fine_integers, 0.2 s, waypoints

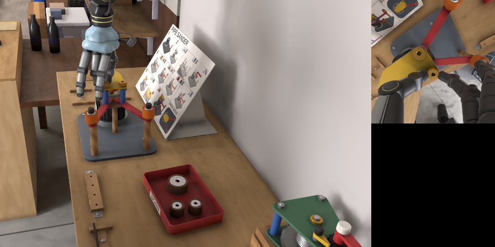R 621 -48 1043, 0 -1 -100, -96 -28 0, 19, tips 0 -22 175, 30 95 176, 0 20 177, -30 94 176. Camera -220 -833 1572, 75 43 -51, 53 -84 7
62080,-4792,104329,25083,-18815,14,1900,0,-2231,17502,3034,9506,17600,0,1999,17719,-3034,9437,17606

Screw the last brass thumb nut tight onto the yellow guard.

62084,-4931,104568,20506,-23791,122,358,0,-368,16709,3034,9523,17592,0,-845,16375,-3034,9401,17622
